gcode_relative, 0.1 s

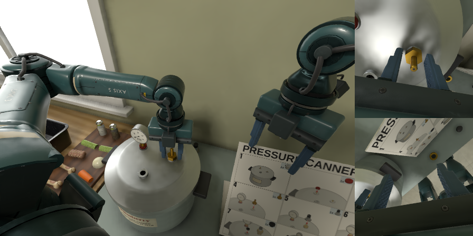R 393 12 1157, 0 0 -100, -32 -95 0, 75. L 353 243 1036, 0 0 -100, 45 -89 0, 37. Base. Head 35 38. Camera 100 49 1420, 65 45 -61, 57 -82 0

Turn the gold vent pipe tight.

T2 G91 G1 X0.0 Y0.0 Z0.0 A0.0 B0.0 C11.9 S37.4
